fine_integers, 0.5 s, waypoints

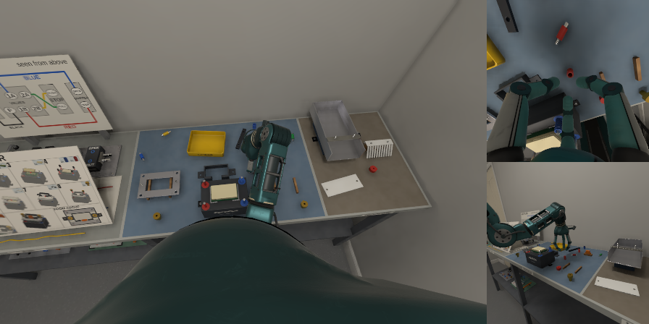R 507 -119 942, 1 0 -100, -87 -49 -1, 33, tips 0 -24 152, 21 12 153, -22 13 153. Base. Camera 99 -12 1648, 51 -8 -86, -16 -99 0
50662,-11940,94226,-27085,15853,-148,3276,0,-2426,15192,2118,1223,15251,-2193,1266,15263,0,0,0

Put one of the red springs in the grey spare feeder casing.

50607,-12278,88275,-27113,15869,-19,3283,0,-2435,15191,2135,1217,15246,-2163,1195,15247,-1,0,1
